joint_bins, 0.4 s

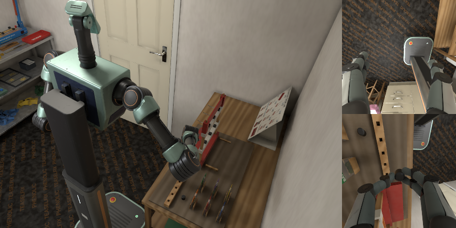R joints -37 60 121 58 -69 -70, 261 -357 172, -3 18 -98, -8 98 18, 12, tips 0 -16 145, 12 14 146, -12 13 147. L joints -32 4 135 1 -103 89, 242 255 186, 0 4 -100, -5 -100 -4, 126, tips 0 75 145, 12 -74 147, -12 -74 147. Torso joints 916. Base. Camera -573 -780 1329, 65 38 -66, 55 -84 5

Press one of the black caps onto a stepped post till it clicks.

180 84 147 108 87 164 0 128 128 128 128 128 128 128 128 128 128 128 128 128 128 128 255 128 128 128 128 128 128 128 128 128 128 128 128 128
